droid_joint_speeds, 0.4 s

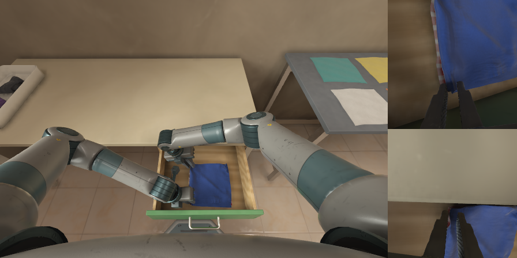R joints 58 -1 -106 77 -121 89 -91, 469 19 684, -1 -34 -94, -1 -94 34, 16. L joints 53 27 -120 119 -156 56 -64, 298 18 682, 5 -34 -94, -1 -94 34, 18. Torso joints 785. Base. Head 0 55. Camera 128 1 1499, 57 0 -82, 0 -100 0

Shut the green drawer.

[0.02, 0.07, 0.06, 0.12, -0.01, -0.09, 0.02, 0.82, 0.07, -0.05, -0.02, 0.06, 0.13, 0.19, 0.01, 0.82, 0.000, 0.000, 0.000, 0.000, 0.00, 0.00]
